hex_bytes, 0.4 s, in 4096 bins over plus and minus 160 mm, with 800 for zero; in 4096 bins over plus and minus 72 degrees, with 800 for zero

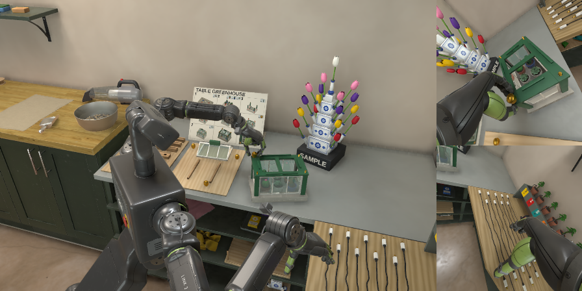R 232 811 682, 0 100 0, 89 0 45, 96, tips 15 -12 123, 21 106 124, 4 106 125, -13 107 122, -28 104 102. L 152 896 1371, 0 100 1, -100 0 -7, 27, tips 15 -26 125, 24 -67 125, 6 -68 125, -10 -40 63, -22 -39 58. Base. Camera 1065, -1 53 85, 100 1 0

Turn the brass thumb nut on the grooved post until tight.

80080080080080080000080080080080080080080080080080080080080080080080C809805802806396B498008008008008008008008008008007FE80C7FD801813800800800
